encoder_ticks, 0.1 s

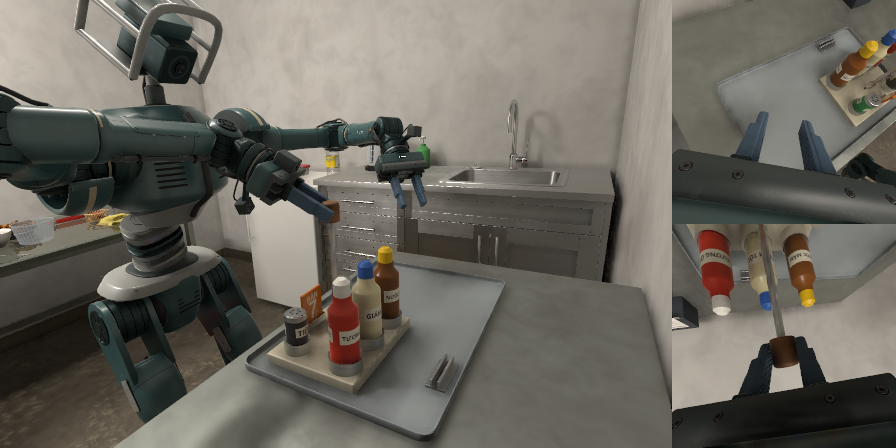R joints 104 36 -99 127 -139 70 -95, 492 -42 242, 79 27 -55, -32 95 -1, 29. L joints 82 74 -78 110 -84 53 -10, 510 271 191, 49 -46 -74, -68 -73 0, 38. Torso joints 415. Base. Camera 832 -538 390, -53 80 -27, 84 54 -6
3232,2459,922,3496,470,2846,971,29,2980,2895,1162,3299,1092,2651,1938,38,415,0,0,2048

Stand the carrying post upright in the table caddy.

3222,2457,916,3497,454,2847,978,0,2980,2895,1162,3299,1092,2651,1938,38,415,0,0,2048
